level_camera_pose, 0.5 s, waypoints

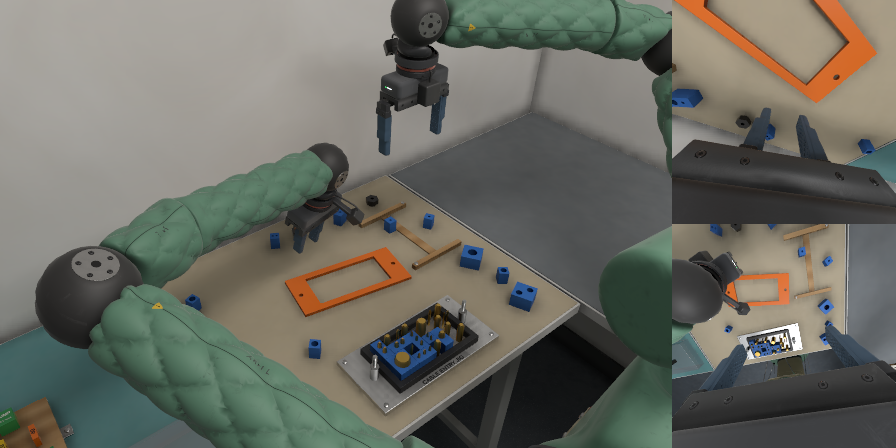R 124 510 909, 0 100 0, 80 0 60, 110. L -71 769 939, -21 96 17, -64 0 -77, 37. Camera 1653, -1 61 79, 100 1 0
R531628477500600500580500560110 L482692485479596517436500423037

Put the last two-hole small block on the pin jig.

L466696502496594534401500487037
